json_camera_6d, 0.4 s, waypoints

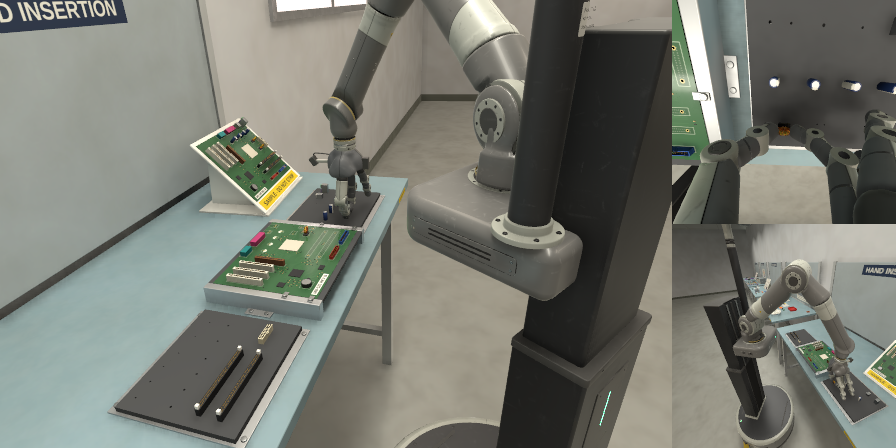R 34 -47 1255, 6 89 45, 31 -44 84, 14, tips 0 -20 176, 30 110 169, 0 18 178, -30 111 167. Base. Camera 575, -6 -89 -45
{"arm": {"position": [0.034, -0.047, 1.255], "rotation": [-0.948, -0.093, 0.304, 0.313, -0.444, 0.839], "gripper": 0.014, "thumb": [0.000, -0.020, 0.176], "index": [0.030, 0.110, 0.169], "middle": [0.000, 0.018, 0.178], "ring": [-0.030, 0.111, 0.167]}, "base": [0.000, 0.000, 0.000]}

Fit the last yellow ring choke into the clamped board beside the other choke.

{"arm": {"position": [-0.014, -0.057, 1.209], "rotation": [-0.948, -0.091, 0.304, 0.312, -0.444, 0.840], "gripper": 0.000, "thumb": [0.000, -0.013, 0.174], "index": [0.030, 0.106, 0.171], "middle": [0.000, 0.008, 0.175], "ring": [-0.030, 0.099, 0.174]}, "base": [0.000, 0.000, 0.000]}
